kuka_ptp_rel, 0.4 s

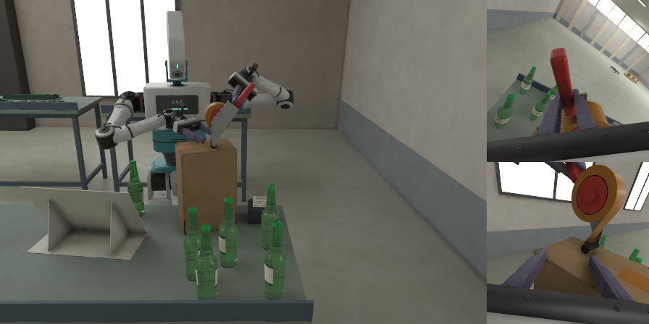R joints 70 15 -84 134 3 -75 71, 402 146 1126, 69 69 -22, 71 -70 2, 88. L joints 100 81 -61 133 71 -63 88, 498 260 1297, 91 -25 -32, 2 -77 64, 22. Torso joints 394. Base. Camera 2008 97 1592, -93 12 -34, 12 99 1

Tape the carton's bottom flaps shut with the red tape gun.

R: GRIP(87.9)
L: PTP_REL {A1 -5.93, A2 16.51, A3 -2.62, A4 -4.89, A5 14.50, A6 19.01, A7 -14.20}
L: GRIP(0.0)
